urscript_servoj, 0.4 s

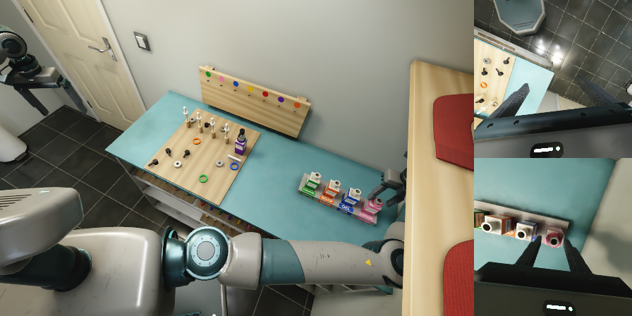R joints 95 103 -87 63 -95 97 -12, 244 -908 132, 0 0 -100, -47 -88 0, 60. L joints 117 41 -102 86 -70 98 -136, 640 288 307, 0 0 -100, 0 100 0, 128. Torso joints 704. Base. Camera -26 -279 894, 56 -9 -82, -11 -99 4
servoj([1.6617, 1.7936, -1.5125, 1.0939, -1.6561, 1.6889, -0.2150]) # right
rq_move(136) # right
servoj([2.0472, 0.7241, -1.7775, 1.5066, -1.2250, 1.7069, -2.3712]) # left
rq_move(0) # left
set_torso([0.704])
set_base([0.000, 0.000, 0.0000])

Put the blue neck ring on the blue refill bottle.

servoj([1.7166, 1.8201, -1.4544, 1.4124, -1.6485, 1.8155, 0.0879]) # right
servoj([2.0462, 0.7244, -1.7778, 1.5071, -1.2255, 1.7059, -2.3712]) # left
set_base([0.000, 0.000, 0.0002])
